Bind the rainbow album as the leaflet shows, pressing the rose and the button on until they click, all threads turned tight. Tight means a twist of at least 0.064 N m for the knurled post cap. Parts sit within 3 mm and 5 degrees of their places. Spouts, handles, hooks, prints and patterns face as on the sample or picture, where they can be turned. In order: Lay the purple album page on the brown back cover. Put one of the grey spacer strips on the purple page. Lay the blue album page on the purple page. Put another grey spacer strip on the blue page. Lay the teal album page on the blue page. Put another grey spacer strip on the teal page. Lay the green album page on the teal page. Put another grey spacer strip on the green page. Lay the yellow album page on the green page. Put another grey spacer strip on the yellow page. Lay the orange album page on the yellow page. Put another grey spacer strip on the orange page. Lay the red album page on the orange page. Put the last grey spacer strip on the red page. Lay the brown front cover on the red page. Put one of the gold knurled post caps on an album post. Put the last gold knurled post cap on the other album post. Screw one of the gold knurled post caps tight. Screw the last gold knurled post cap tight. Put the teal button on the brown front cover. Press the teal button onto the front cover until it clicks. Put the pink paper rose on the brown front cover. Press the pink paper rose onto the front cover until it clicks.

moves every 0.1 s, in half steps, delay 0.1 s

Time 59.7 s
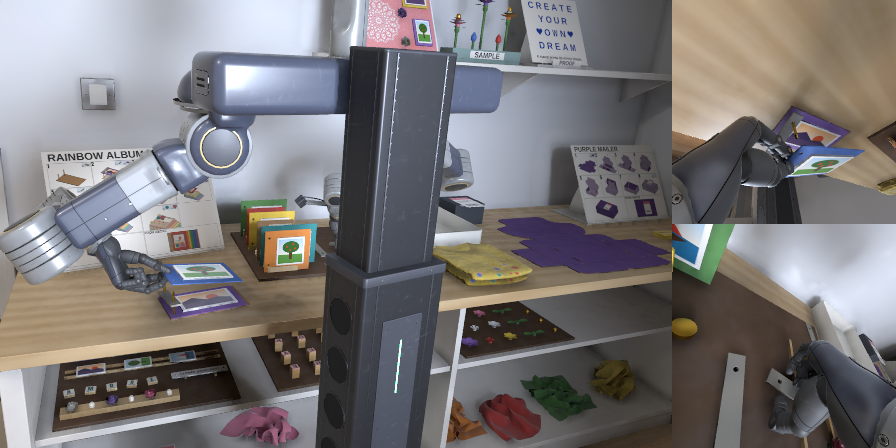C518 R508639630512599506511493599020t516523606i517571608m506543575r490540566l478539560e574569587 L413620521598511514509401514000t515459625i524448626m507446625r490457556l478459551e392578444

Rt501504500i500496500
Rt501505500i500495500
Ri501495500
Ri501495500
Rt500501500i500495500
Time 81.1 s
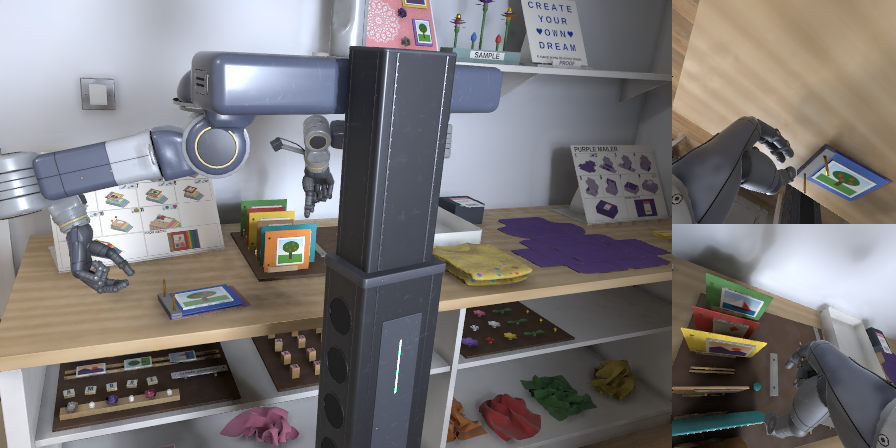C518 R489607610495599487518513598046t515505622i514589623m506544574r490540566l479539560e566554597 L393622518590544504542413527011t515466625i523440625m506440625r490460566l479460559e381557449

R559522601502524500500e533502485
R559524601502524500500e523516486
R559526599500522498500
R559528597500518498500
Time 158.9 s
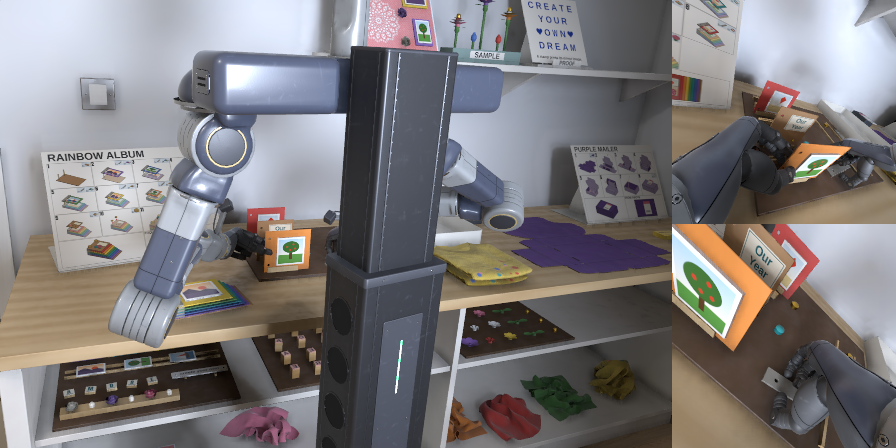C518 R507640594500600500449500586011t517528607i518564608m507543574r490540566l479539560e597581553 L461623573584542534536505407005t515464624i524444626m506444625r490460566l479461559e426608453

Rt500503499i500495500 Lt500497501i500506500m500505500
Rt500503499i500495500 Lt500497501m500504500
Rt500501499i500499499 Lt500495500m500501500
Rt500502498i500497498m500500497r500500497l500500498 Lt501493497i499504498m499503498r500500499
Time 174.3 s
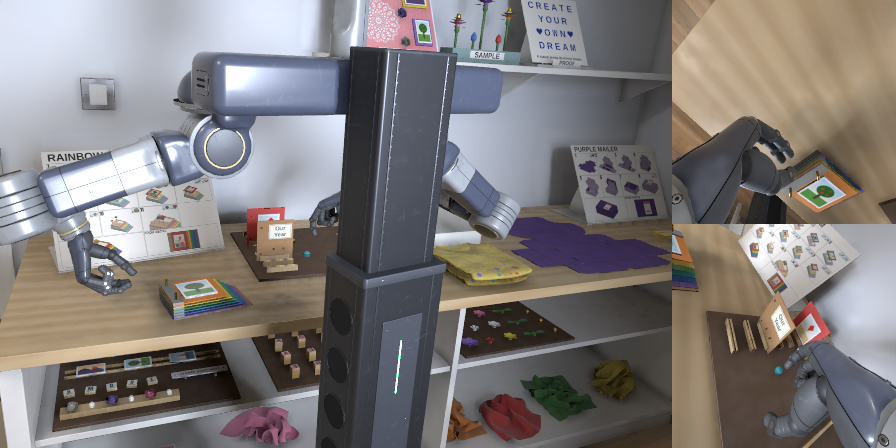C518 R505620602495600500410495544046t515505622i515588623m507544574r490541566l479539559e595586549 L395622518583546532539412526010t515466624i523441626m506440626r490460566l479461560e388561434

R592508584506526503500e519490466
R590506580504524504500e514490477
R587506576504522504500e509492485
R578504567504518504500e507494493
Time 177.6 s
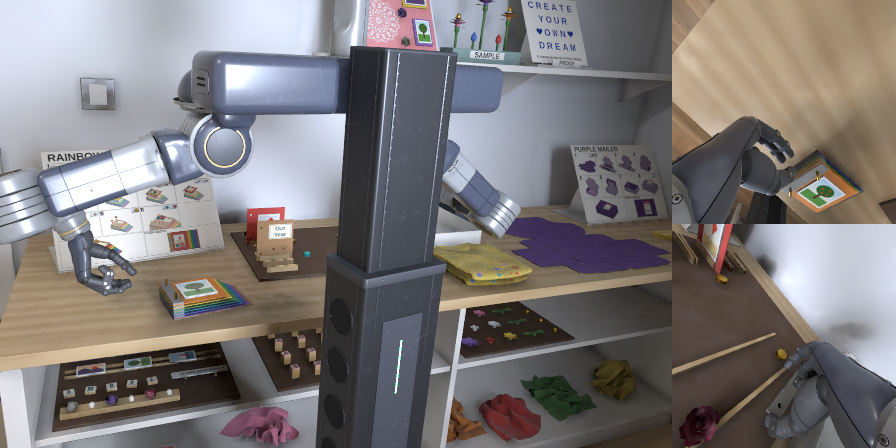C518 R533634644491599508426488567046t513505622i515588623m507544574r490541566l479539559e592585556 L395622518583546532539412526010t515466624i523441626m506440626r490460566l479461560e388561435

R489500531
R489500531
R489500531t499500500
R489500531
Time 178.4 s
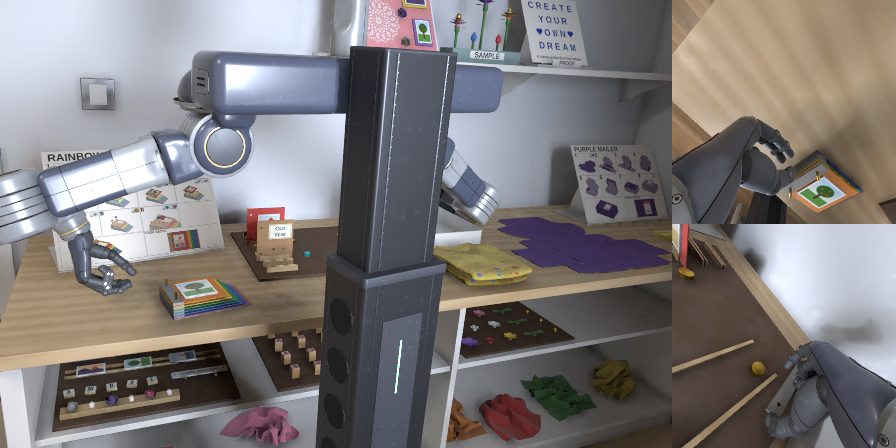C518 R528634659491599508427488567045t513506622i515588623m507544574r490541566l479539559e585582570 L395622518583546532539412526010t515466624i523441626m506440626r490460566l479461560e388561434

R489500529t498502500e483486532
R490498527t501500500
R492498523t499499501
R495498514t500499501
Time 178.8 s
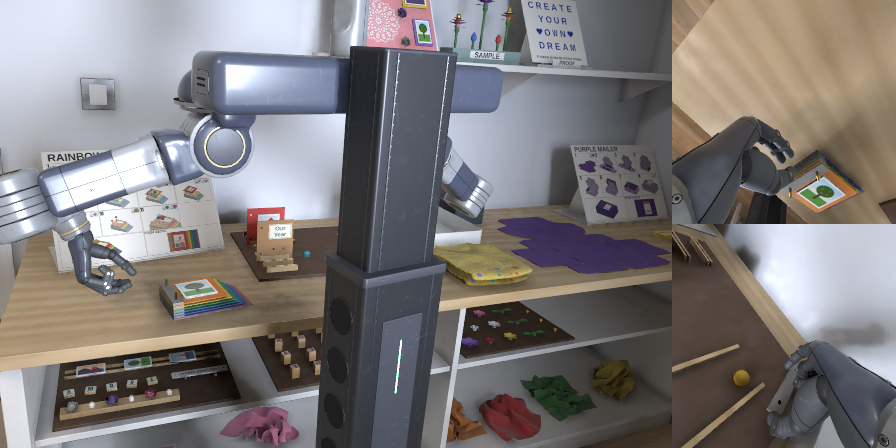C518 R526634666491599508426488567044t513507621i515588623m507544574r490541566l479539559e581580576 L395622518583546532539412526010t515466624i523441626m506440626r490460566l479461560e388561434

R500496504
R502488496
R503478492t502499500
R503474492
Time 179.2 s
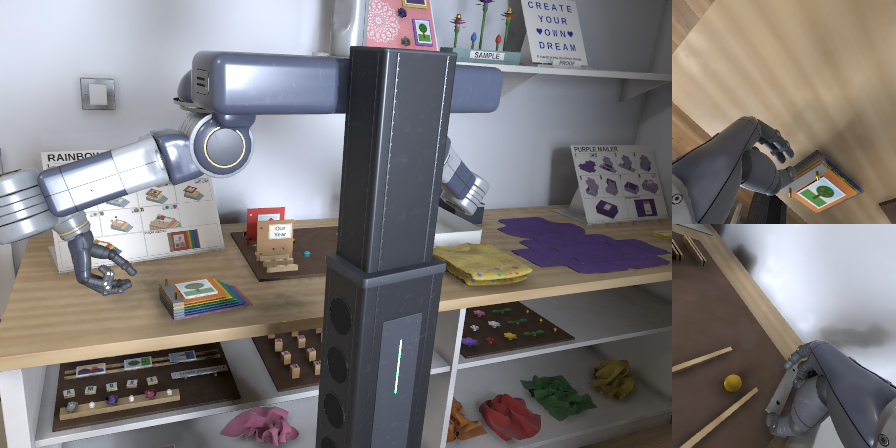C518 R525633667491599508427488567045t512506622i515588623m507544574r490541566l479539559e582579576 L395622518583546532539412526010t515466624i523441626m506440626r490460566l479461560e388561434

R503478494
R502486496
Rt501500500
hold
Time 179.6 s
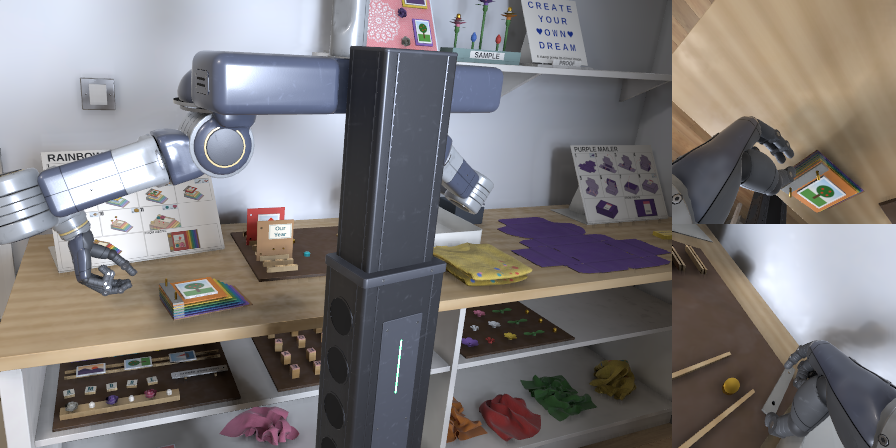C518 R526629666491599508427488567046t514505622i515588623m507544574r490541566l479539559e583578576 L395622518583546532539412526010t515466624i523441626m506440626r490460566l479461560e388561434

hold
R498496500496516500500
R496494504492534499500
R493492507490550497500e491504507
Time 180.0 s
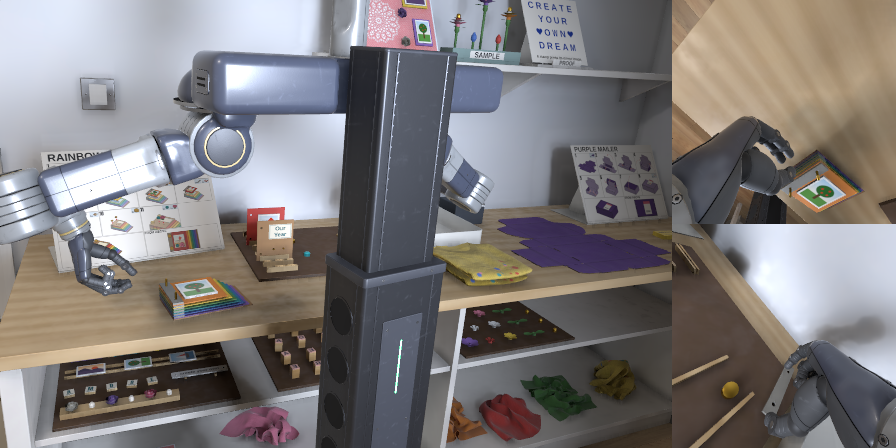C518 R525628666493600506436490576046t514505622i515588623m507544574r490541566l479539559e583577576 L395622518583546532539412526010t515466624i523441626m506440626r490460566l479461560e388561434

R489492509488564497500e475516510 L500500498
R489494511486576497500e453526516
R489494513484584495500e440520528
R489492513484582495500e440498542
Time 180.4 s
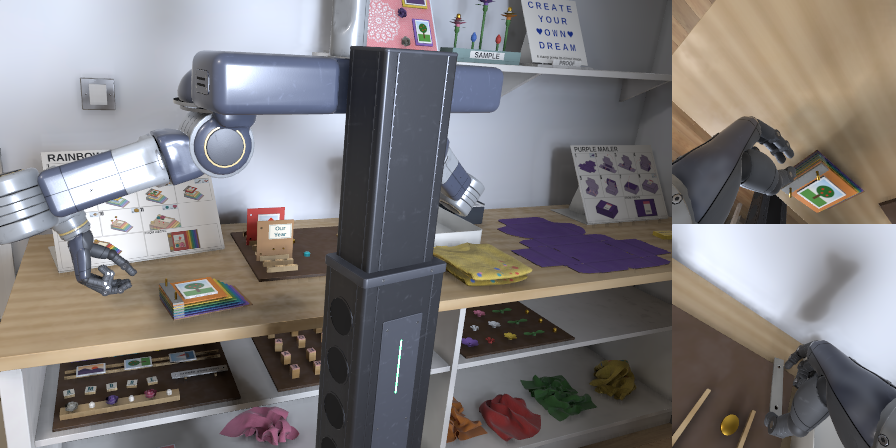C518 R523627668496600499477500597046t514505622i515588623m507544574r490541566l479539559e578581578 L395622518583546532539412526010t515466624i523441626m506440626r490460566l479461560e388561434

R491486513486576495500e442480547
R495482509488562497500e450476543
R495486507490546499500e457478534
R498496504494530499500
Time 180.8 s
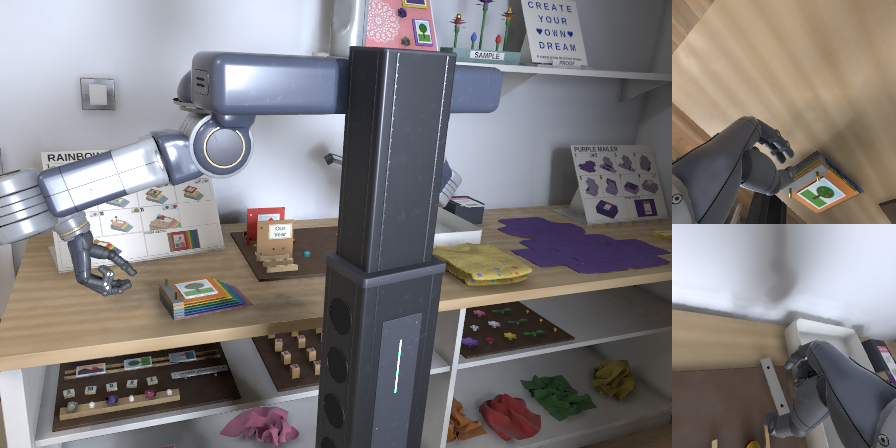C518 R521624671495599490532511594046t514505622i515588623m507544574r490541566l479539559e564577588 L395622518583546532539412526010t515466624i523441626m506440626r490460566l479461560e388561434

R500508500496518498500
R500520500498510498500
R500528500
R502522498
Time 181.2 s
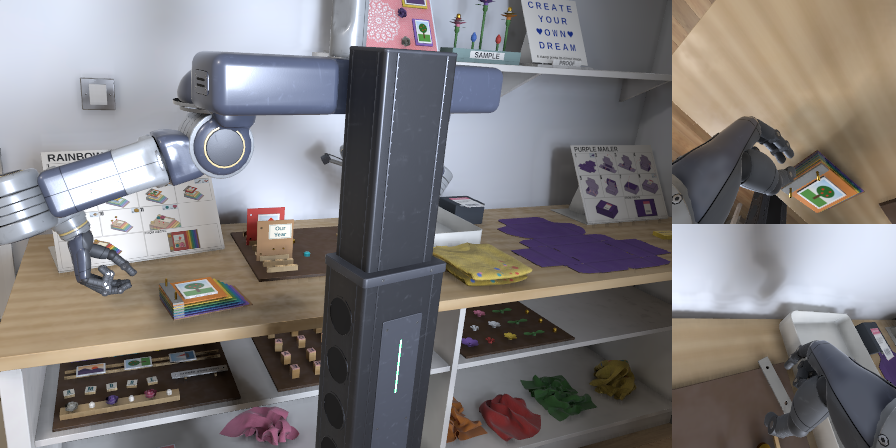C518 R521627671495599488541513590046t514505622i515588623m507544574r490541566l479539559e561577590 L395622518583546532539412526010t515466624i523441626m506440626r490460566l479461560e388561434

hold
hold
hold
R500510500
R502520500500500502500
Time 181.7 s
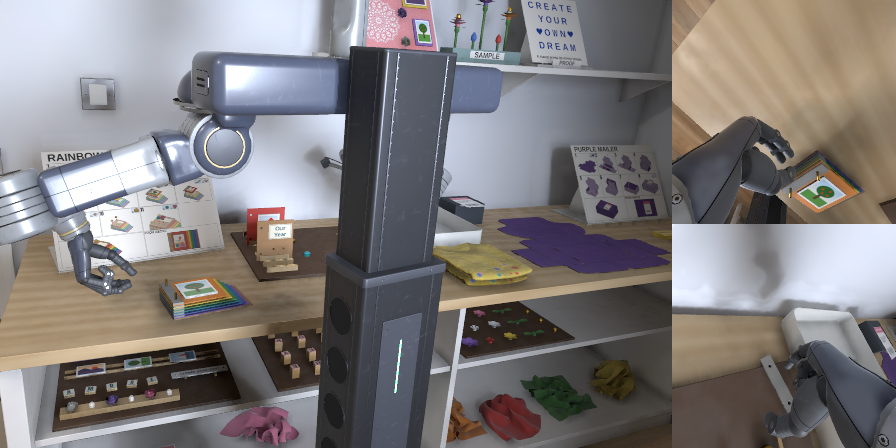C518 R521629671495599489541512591046t514505622i515588623m507544574r490541566l479539559e560578589 L395622518583546532539412526010t515466624i523441626m506440626r490460566l479461560e388561434

R502522500
R502518500
R500510498
R498502496
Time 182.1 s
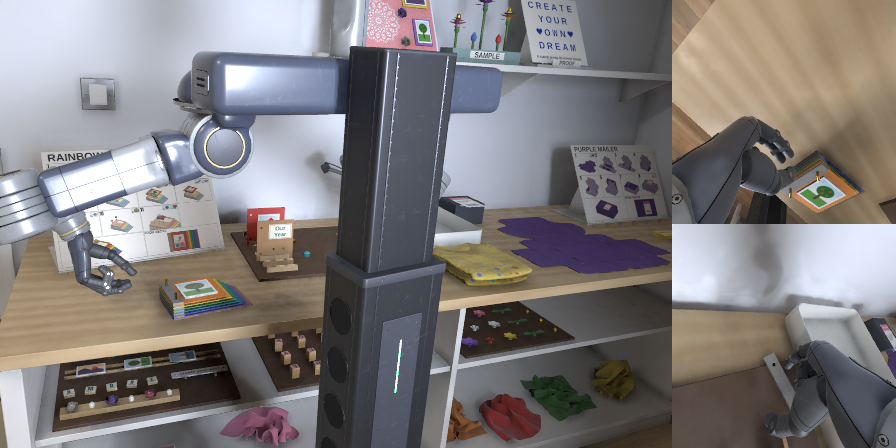C518 R521634672495599489541513591046t514505622i515588623m507544574r490541566l479539559e559580588 L395622518583546532539412526010t515466624i523441626m506440626r490460566l479461560e388561434

R485502487
R476502480
R482500484500500500500
R495498492
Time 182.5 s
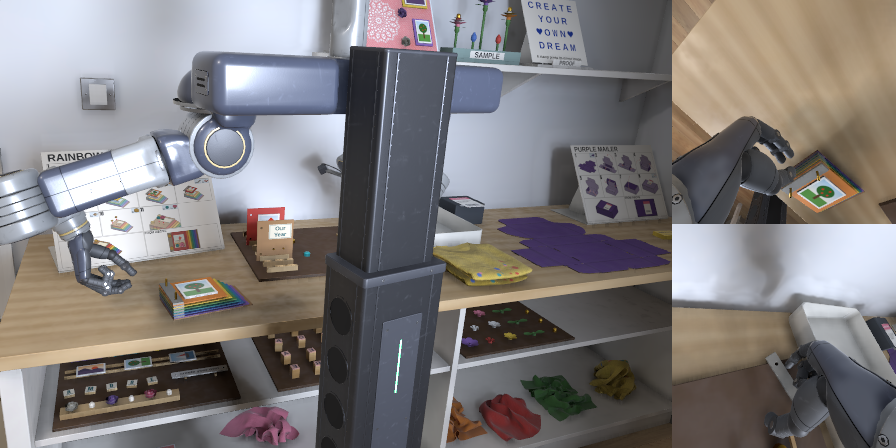C518 R517634669495599489541512591046t514505622i515589623m507544574r490541566l479539559e559581588 L395622518583546532539412526010t515466624i523441626m506440626r490460566l479461560e388561434

R504488500
R506478501e505484508
R506474503
R506476501
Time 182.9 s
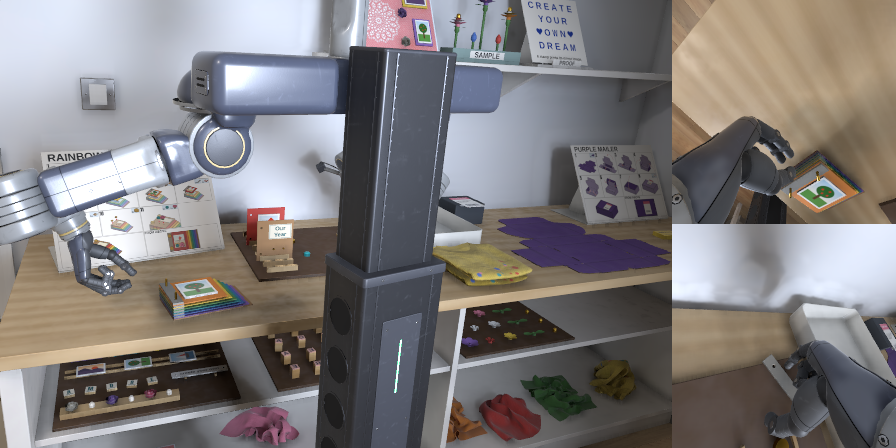C518 R518631669495599489541512591046t515505622i515589623m507544574r490541566l479539559e560579589 L395622518583546532539412526010t515466624i523441626m506440626r490460566l479461560e388560434

hold
R502494500
hold
hold
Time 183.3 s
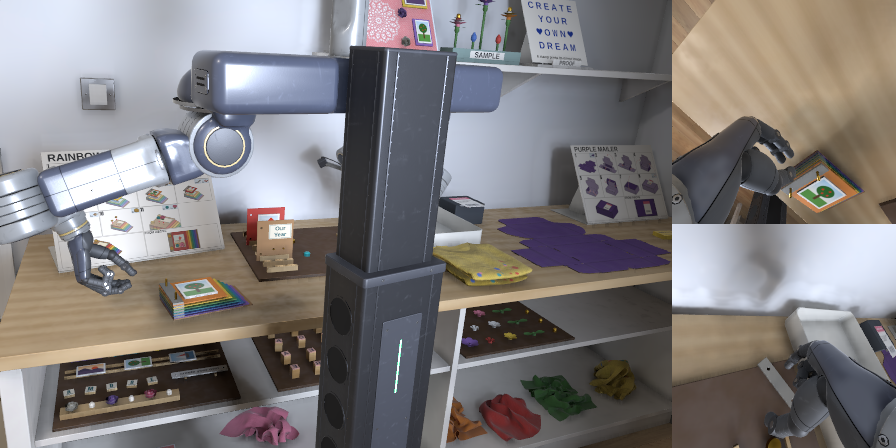C518 R518629670495599489541512591046t515505622i515589623m507544574r490541566l479539559e560578589 L395622518583546532539412526010t515466624i523441626m506440626r490460566l479461560e388561434

R501494506506516497500t500501498i500497495 L504494520511504505500t500504500i500496500m500496500
R501490514509532493500t501507492i501488485 L506490546523510512500
R502486518511538491500t501511485i501489486 L509488572534516519500
R502486518511538493500t501511487i501490491 L512484589544520522500
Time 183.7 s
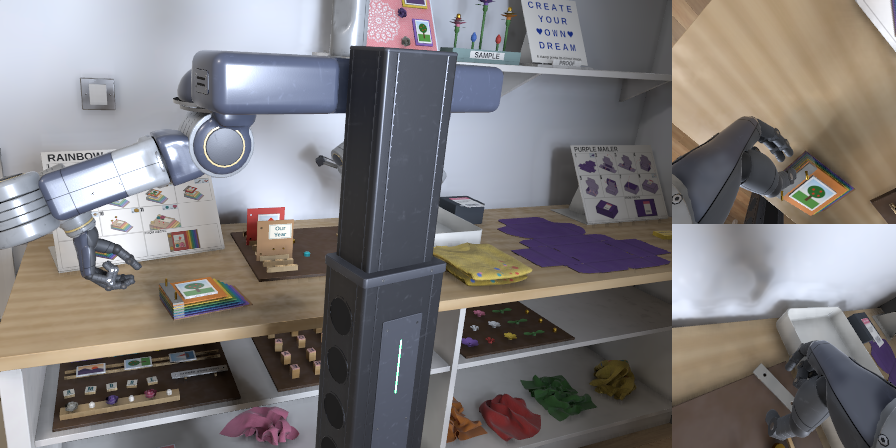C518 R518627673497600495558505581033t516512615i516577610m507544574r490541566l479539559e555577592 L396621527581548533548413509017t515469624i523437626m506437626r490460566l479461560e388564437

R503496512510528495500t501510492i500498498 L518482605553522527500e501538528
R503510506506516497500t500502497i500496499 L521482615559524531500e501544534
R504524502502506498500t500502499i500499499 L525482618561526533500e506552540
R502530498i501497499m500500499r500500499 L527484618561526533500e512560547
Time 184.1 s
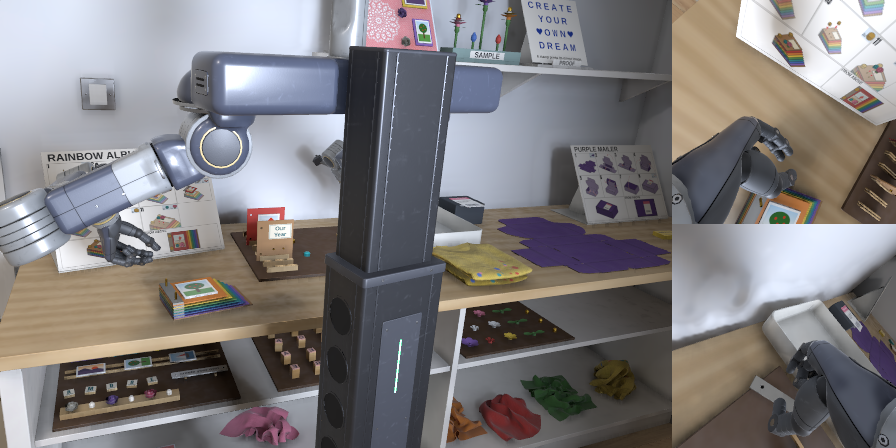C518 R519629675500600500569500572024t516519606i517573608m507544574r490541566l479539559e550576593 L400617553578550539562431463018t515469624i523437626m506436626r490460566l479461560e389573444

R500520498500500500500i500499500m499500500r500500501 L531488618561524531500e517562553
Ri500498500r500500501 L539492615559522529500e518560561
Rt500502499i500497499m500500498r500500498l500501498 L548494612553520527500e519554571
R502498498t500501500i500499500m501500500r499500500l500501500 L558496609544518524500e519546579
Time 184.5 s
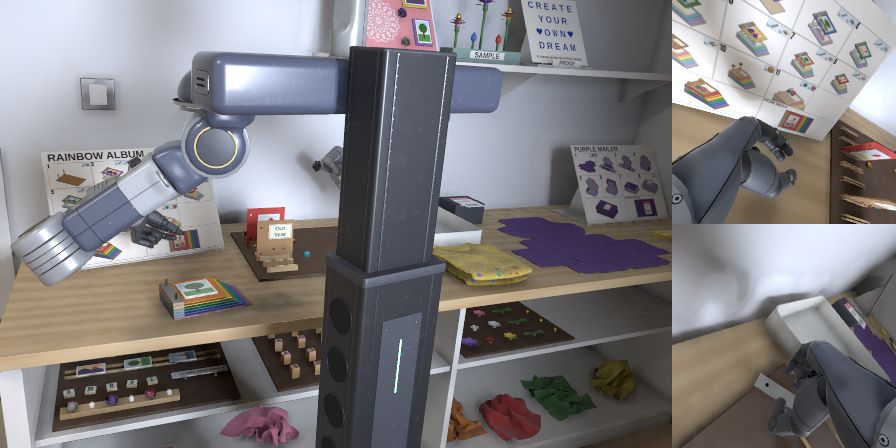C518 R518632675500600500569500572021t516521606i517571607m506544573r490541566l478539559e549577593 L408615579575548546563469429018t515469624i523437626m506436626r490460566l479461560e392586457

Rt501501500i500501500m500500501r500500501l500500501 L566500604538514519500e518538585
L571504600532512515500e518530587
L573506592525510514500e518520585
L572506582521506510500e519512581
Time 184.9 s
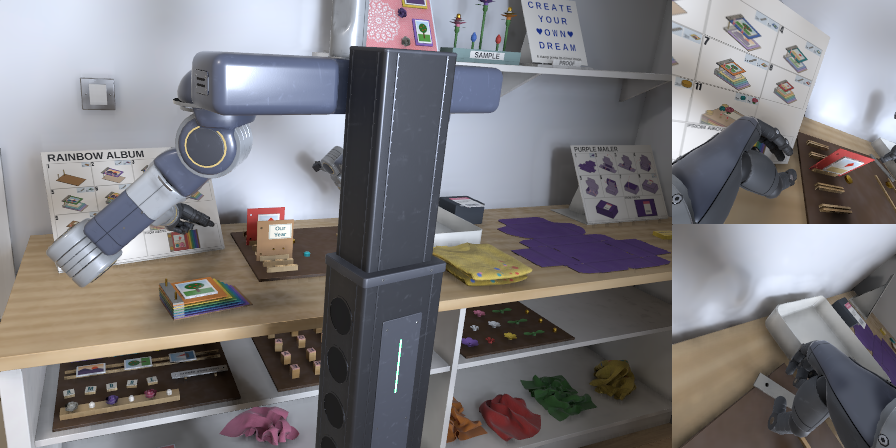C518 R519632675500600500569500572020t517522606i517571607m506544574r490541566l478539560e549577593 L423616602574546549557495418018t515469624i523437626m506436626r490460566l479461560e396592476

L566510566515504507500e521508570
L557514551509502505500e519506558
L543514536504500502500e516504545
L530512521e511502529
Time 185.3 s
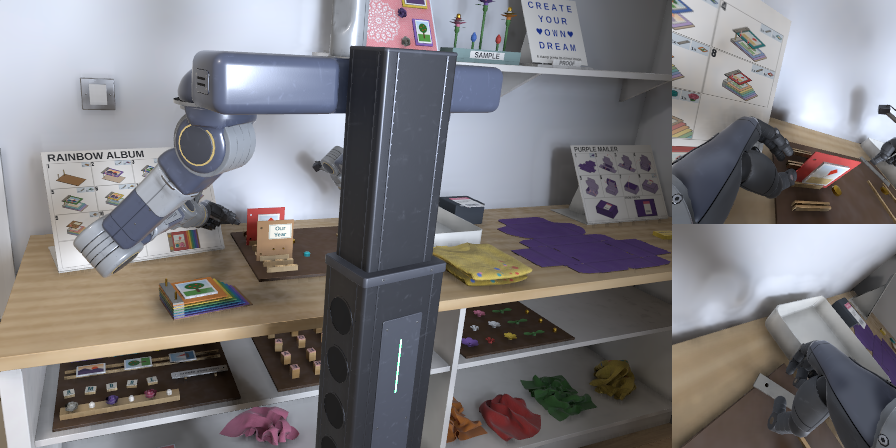C518 R519632675500600500569500572020t517522606i517571607m506544574r490541566l478539560e549577593 L435618613574545550555504416018t515469624i523437626m506436626r490460566l479461560e399593487

L515508509
hold
hold
hold
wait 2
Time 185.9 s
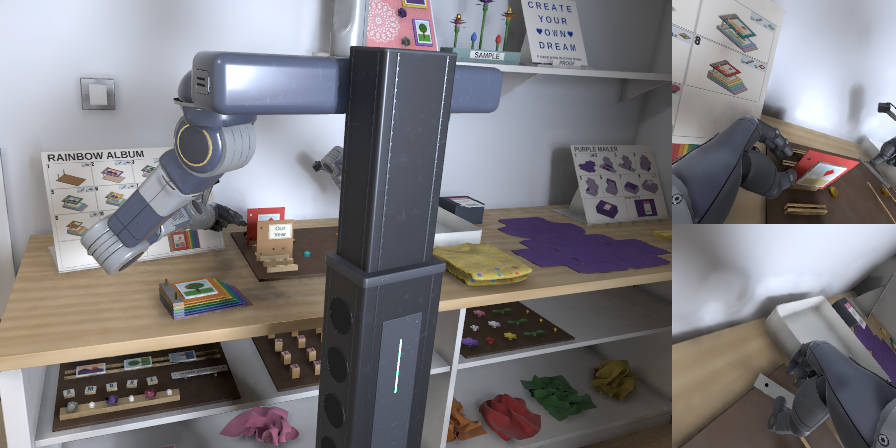C518 R519632675500600500569500572020t517522606i517571607m506544574r490541566l478539560e549577593 L438619616574544551555504417018t515469624i523437626m506436626r490460566l479461560e401593490

L499498494
hold
hold
hold
R500516496 L517506507502500502500
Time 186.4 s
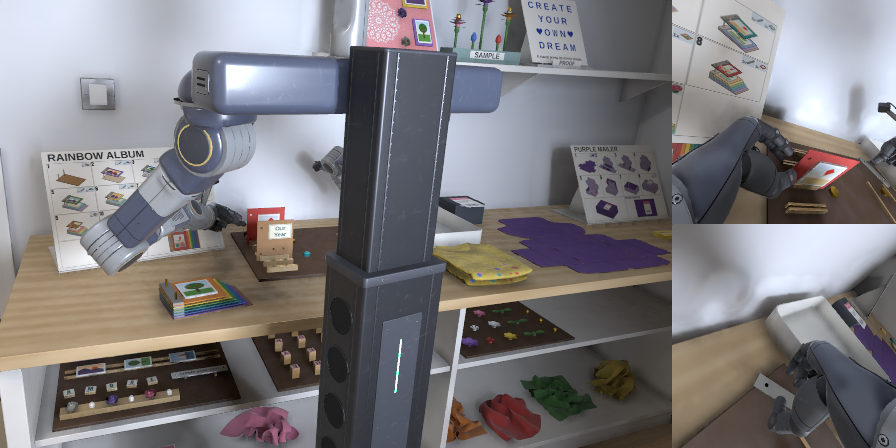C518 R519632675500600500569500572020t517522606i517571607m506544574r490541566l478539560e549577593 L437619615574544551555504417018t515469624i523437626m506436626r490460566l479461560e401594490

R502532496 L532512515
R502534498 L534514517
R500528498 L525512514
R500516496 L513506507
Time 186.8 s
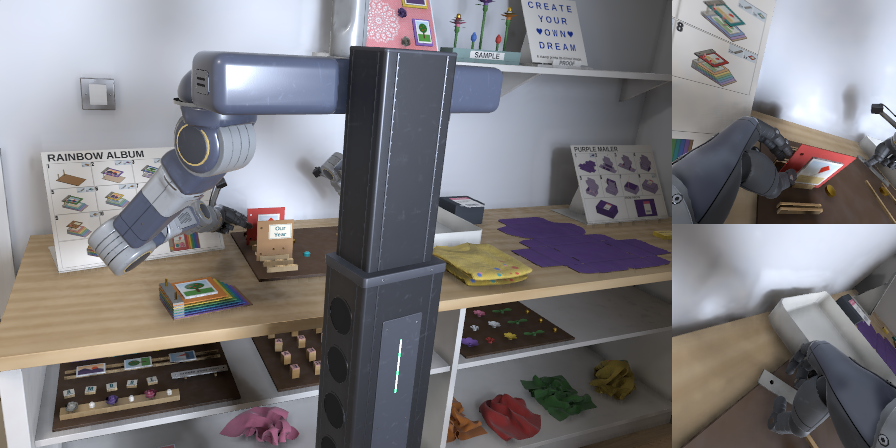C518 R519638675500600500569500572020t517522606i517571607m506544574r490541566l478539560e548579592 L443622619573545551555505417018t515469624i523437626m506436626r490460566l479461560e404595494

L504500500
Ri500500501
hold
Rt500504500i500497501 Lt500495500i500505500m500505500
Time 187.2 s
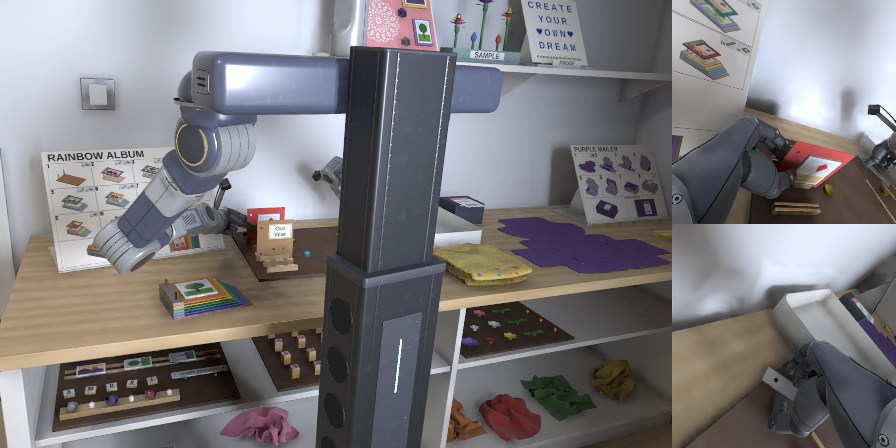C518 R519640675500600500569500572020t517522606i517571607m506544574r490541566l478539560e548580591 L444623619573545551555505417018t515469624i523437626m506436626r490460566l479461560e404595495

Rt500505500i500496501 Li500506500m500506500
Ri500496500 Lt500495500i500506499m500506499
Ri500495500 Lt500496500i500507499m500506499
Rt500502500i500495500 Lt500496500i500506500m500506500
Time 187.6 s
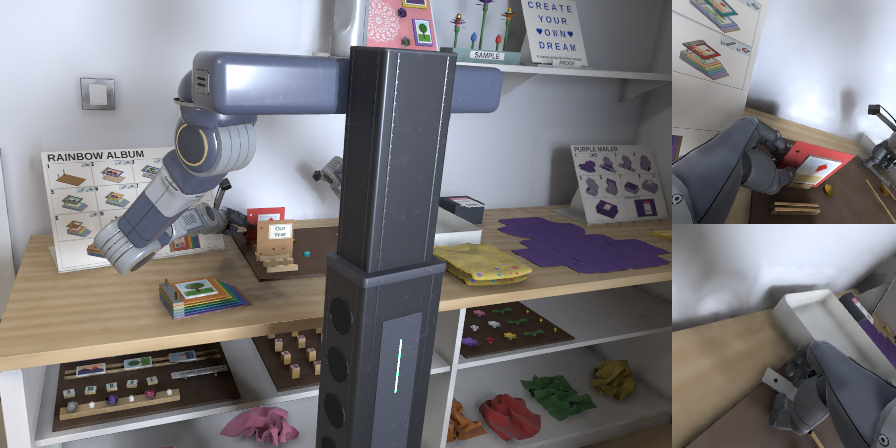C518 R519640675500600500569500572013t517527606i517567607m506544574r490541566l478539560e548579591 L444623619573545551555505417005t515464624i523444625m506443625r490460566l479461560e404595495

Lt500496500
Rt500502500i500496501 Lt500496500i500504500m500499500
Rt500503500i500496501 Lt500499500i500502500m500502499
Ri501496500 Lt501493497i499504498m500505497r500500499l500500499
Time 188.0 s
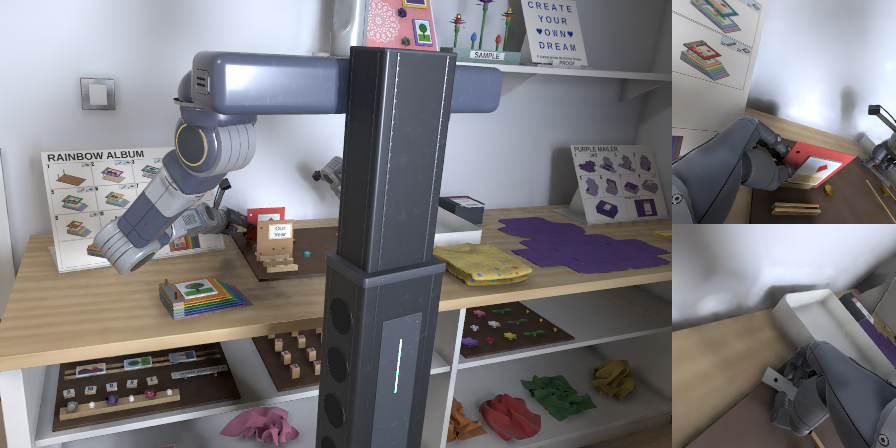C518 R519640675500600500569500572009t517529606i518563607m506544574r490541566l478539560e548579591 L444623619573545551555505417000t515461625i524447626m506445626r490460566l479461560e404595495

Rt500499500i500499500 L502498498t502486495i498508497m499509496r500500497l501500497
Rt501501499i501498499m500500499r500500498l501500499 Lt502482493i497510496m499510495
Rt500502499i500497499m500500497r500500497l501500497 Lr500500497l501499497
Rt500504499 Lm499510495r500500497l501500498
Rt500503499i500496499m500500497r500500497l501500497 Ll500500498
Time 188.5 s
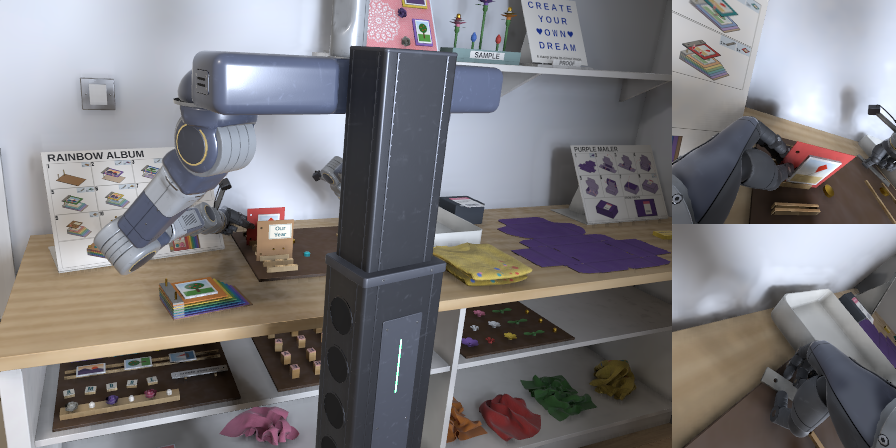C518 R519640675500600500569500572008t517529606i518562607m506544573r490541565l479539558e548579591 L444623619573545551555505417000t515460624i523448626m506447625r491460563l479460557e404595495

R500498498m500500497r500500497l500500497 L502494498r499500497l500500498
R500482496m500500497 L502478498
R497466492m500500497r499500497l500501498e509486507 L500460496r500499497l500499498
R492460479500494500500 L495458488500498500500
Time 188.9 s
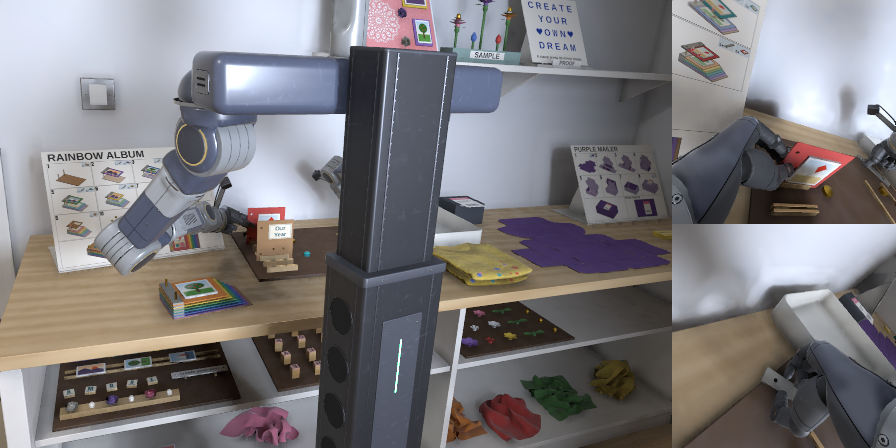C518 R519638675500600500569500572008t517530607i518563608m506544569r491540561l479539555e548579591 L444621620573545551555505417000t514460624i523449626m505447625r490460559l479460554e405596495

R486464459500486498500m500500497r500501498l500501499 L490464479498498498500
R478470440500478500500 L480478462496500498500i498510496m500508496r499499498l500499498
R471470428500472500500 L471492446494500499500e486502453
R466466413500468500500 L461498429492498497500e486504437
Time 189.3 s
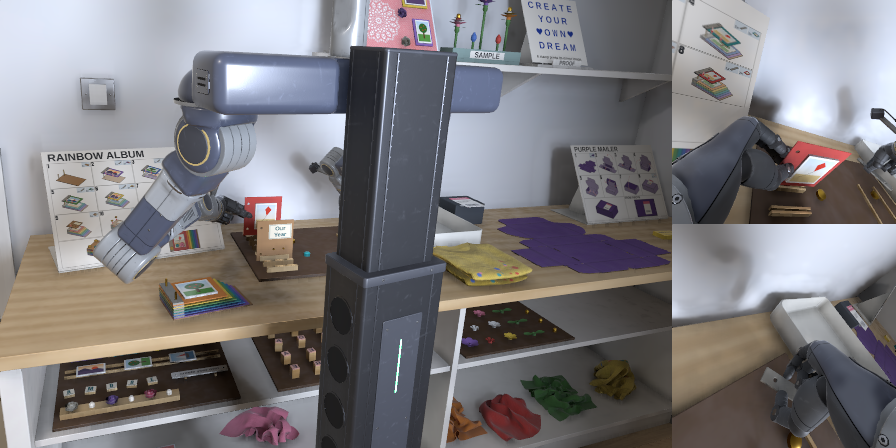C518 R515630665500600500559500580008t517530607i518563608m506544565r490541559l479540553e558582587 L441614613573545551556502417000t514460624i523448626m505447625r490458557l478459552e405598486

R459464401500462500500 L452498414487498493500r500498499e489504423
R456462398500458500500 L447498402483498492500e492502416
R456462396498458500500e530510477 L444498397477496492500e492494416
R456466394498456500500e524506482 L444498395471496491500e489486423
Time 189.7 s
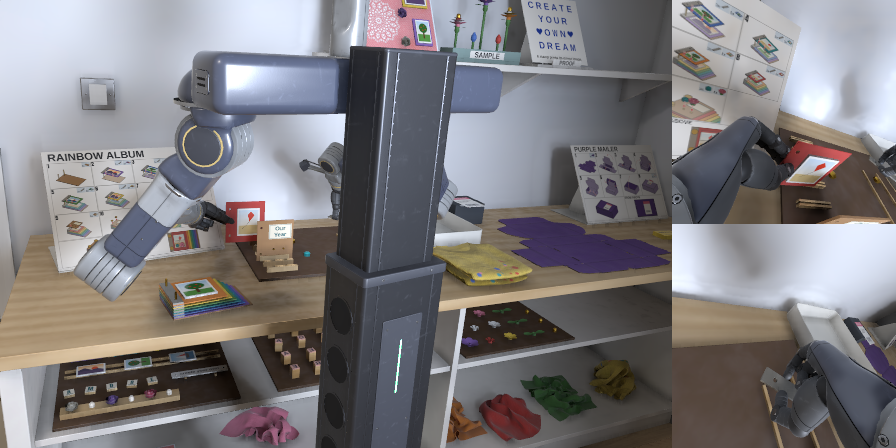C518 R506622643500600501533499594008t517530607i518563608m506544565r490541559l479540553e566586580 L430614594574547548558491419000t514460624i523448626m505447625r490457556l478458551e404599468

R456468396500454498500e521506484 L444496395464496485500e482474431
R456468396498452498500e513504489 L446496396454494482500e469460445
R454468394498450500500e510500495 L450496398444492479500e456448460
R452472394498448500500e506498499 L457496406438490478500e448440479
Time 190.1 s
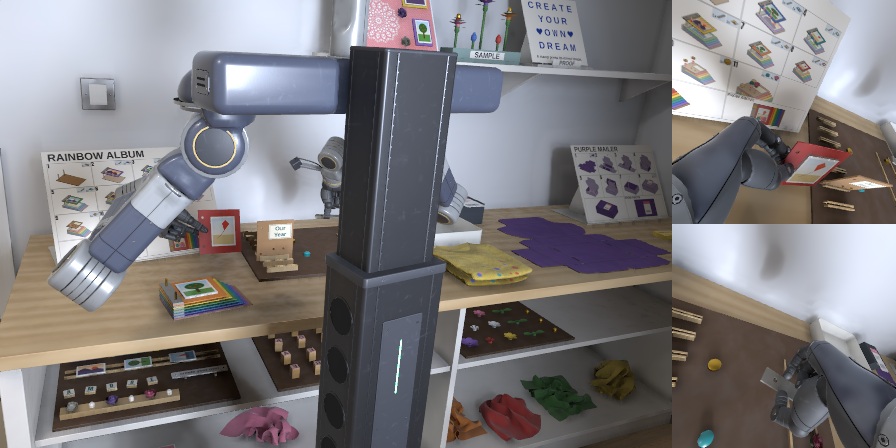C518 R497616623500600501503499600008t517530607i518563608m506544565r490541559l479540553e570587578 L419613574577551539560466427000t514460624i523448626m505447625r490457555l478458551e400594457

R452476394498446500500e500494504 L466494413436488476500e447436493
R452480394498442500500e499492508 L478496414433488474500e454438498
R450482394500438500500e493492513 L488500409433490474500e462444499
R448484394500438500500e482492518 L497502404436490476500e473454494
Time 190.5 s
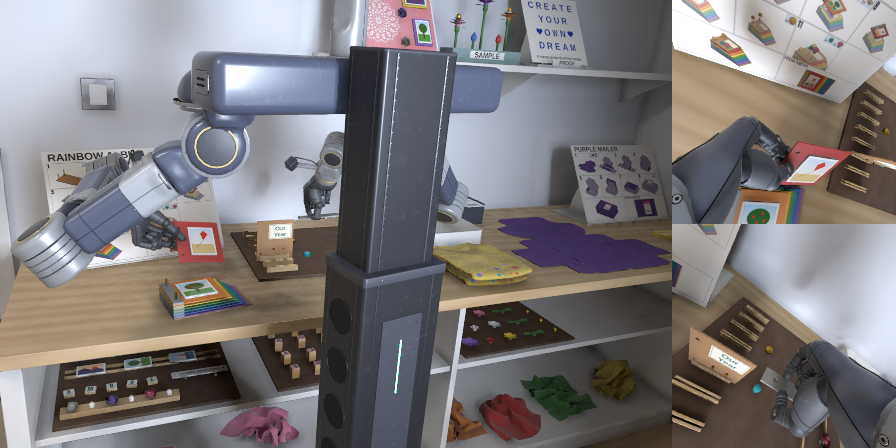C518 R485610597500600500457500590008t517530607i518563608m506544565r490541559l479540553e570586579 L411613550584550520554423465000t514460624i523448626m505448625r490457555l478458551e389579452

R448486394498440500500e472492523 L505504403440490477500e483464490
R448488396498440500500e458492528 L510506411446492481500
R448488396500442500500e446494529 L513508424454492484500
R446488396498444500500e434494530 L515512442467494487500
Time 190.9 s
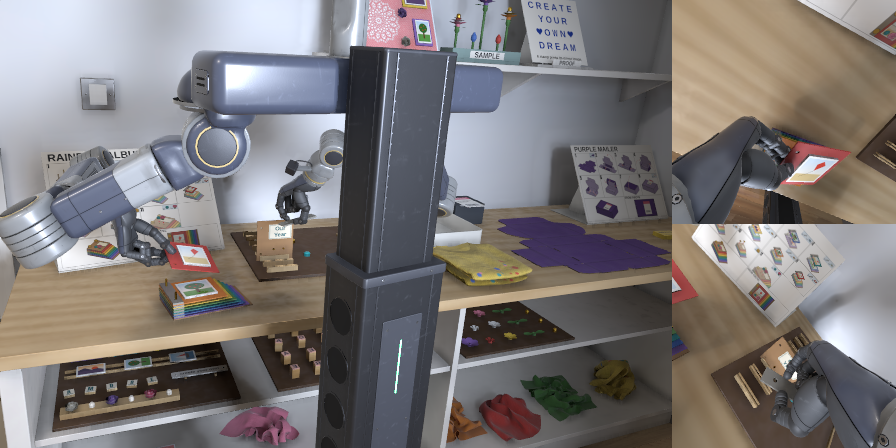C518 R473607574501600501421500561008t517530607i518563608m506544565r490541559l479540553e560584585 L413614530590542507542409505000t514460624i523448626m505448625r490457555l478458551e387573449

R447488398498444502500e424490527 L512516457477496490500e495484490
R449490404500448502500e420490523 L508524475485498493500e490478497
R454490412500454500500e419490515 L503526490t502483493i498510495m500507497e494488503
R463492425498462500500e430492508 L502516496498502500500
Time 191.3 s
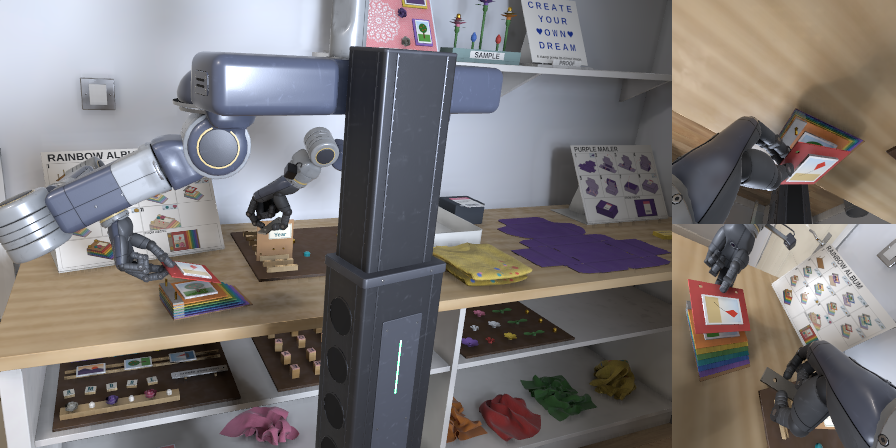C518 R462605554500600501404500528008t517530607i518563608m506544565r490541559l479540553e547582590 L414618522593537504536409520000t514460624i523448626m505448625r490457555l478458551e386571447

R470494440498470502500e446492505
R478496454498476502500 L504498500
R482496461498480500500
R490496477
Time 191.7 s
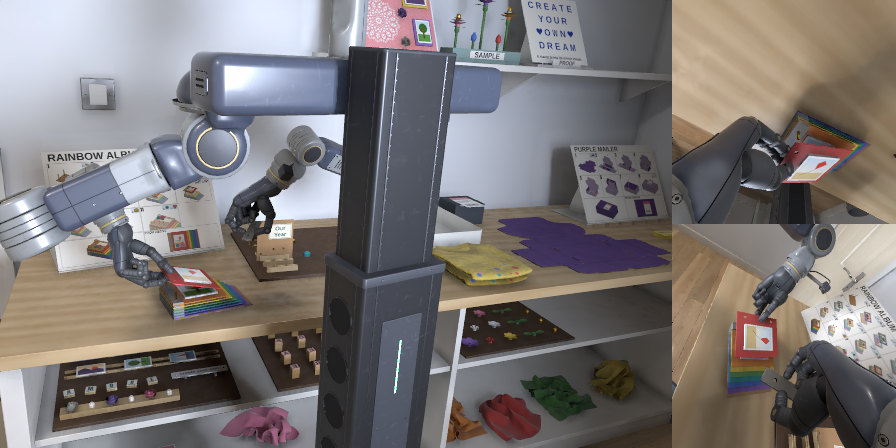C518 R454604539500600500400500501008t517530607i518563608m506544565r490541559l479540553e531580591 L414620521593537503536409521000t514460624i523448625m505447625r490457555l478458551e386571447

hold
R502500500500500502500
hold
hold
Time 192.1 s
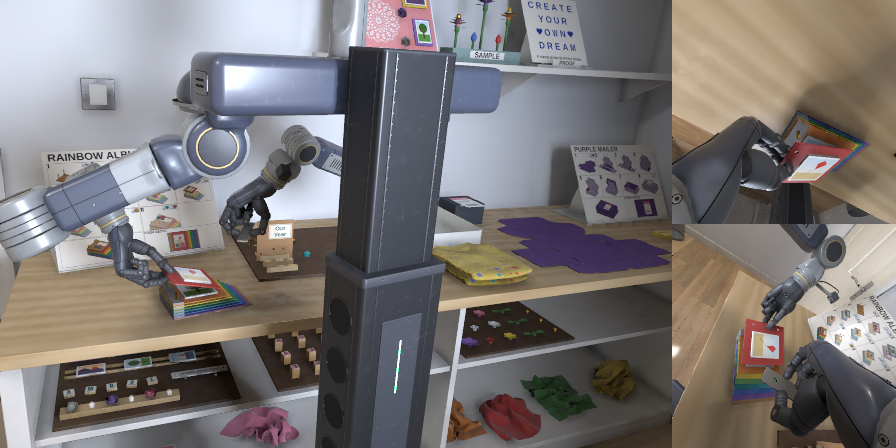C518 R453603537500600500400500498008t517530607i518563608m506544565r490541559l479540553e530580591 L414620521593537503536409521000t514460624i523448625m505447625r490457555l478458551e386571447

hold
hold
R504500502 L502500500
L504500502
hold
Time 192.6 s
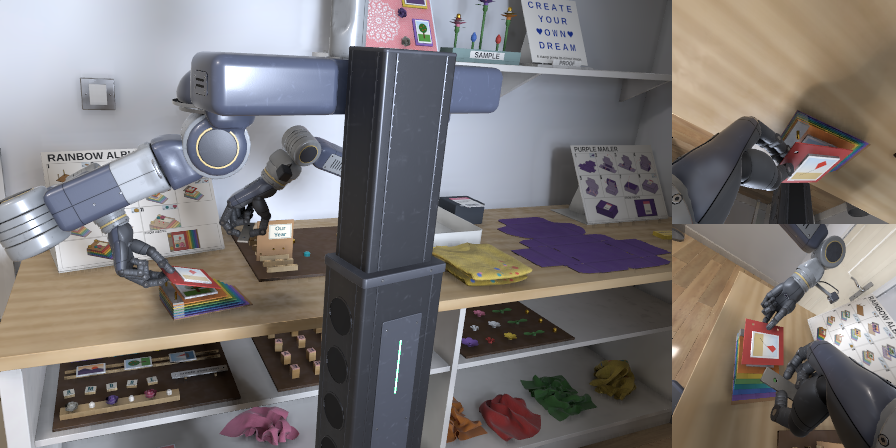C518 R453604537500600500400500498008t517530607i518563608m506544565r490541559l479540553e531580591 L414620521593537503536409521000t514460624i523448625m505447625r490457555l478458551e386571447

hold
hold
L502508502496502504500
L502516502493506509500
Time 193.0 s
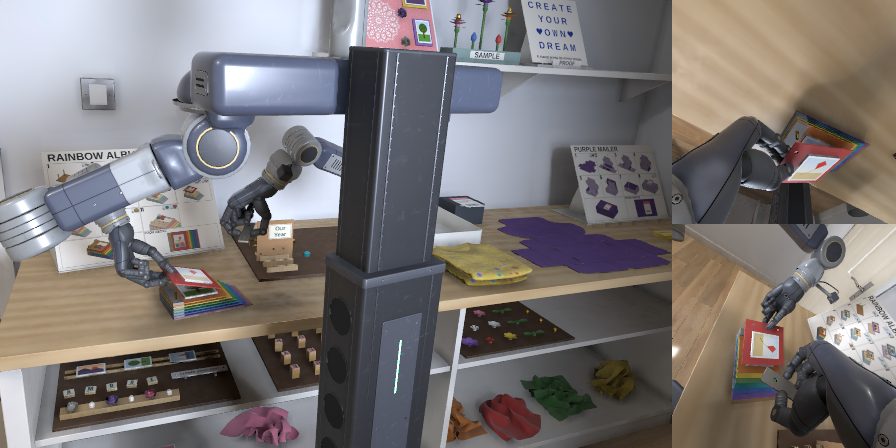C518 R453604537500600500400500498008t517530607i518563608m506544565r490541559l479540553e531580591 L415620522593537502536409521000t514460624i523448625m505447625r490457555l478458551e386571448

L504518502491508511500
L504516502491506511500
L504508502
hold
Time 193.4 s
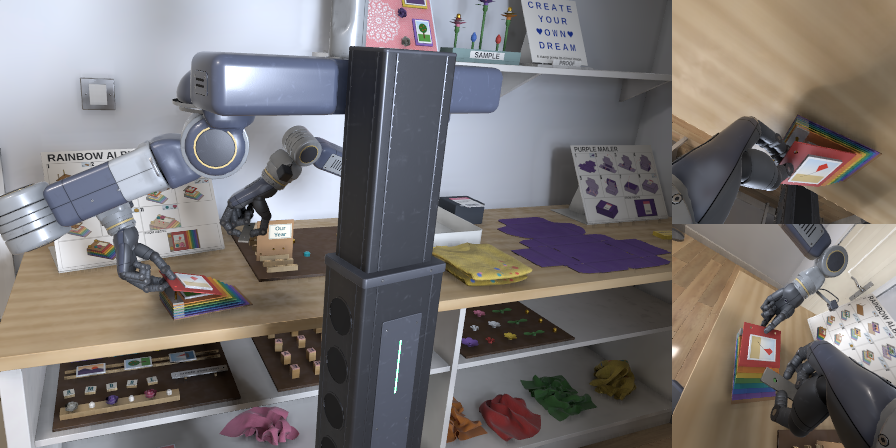C518 R453604537500600500400500498008t517530607i518563608m506544565r490541559l479540553e531580591 L415625522590544495544413525000t514459624i523449625m505447626r490457555l478458551e384570453

L502498498500500502500t502484493m500509495
hold
L502500500
L502504500500502500500
